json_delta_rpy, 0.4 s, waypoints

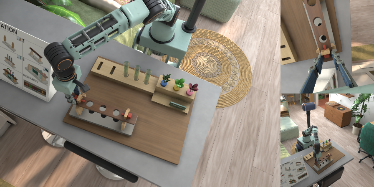R 600 -228 149, -1 -1 -100, 100 4 -1, 34. Base. Camera 893 77 974, -45 -6 -89, -34 94 10

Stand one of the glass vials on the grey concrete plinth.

{"arm": {"position": {"x": -10.9, "y": 6.3, "z": 72.8}, "rotation": {"roll": 3.3, "pitch": -0.1, "yaw": -5.4}}}
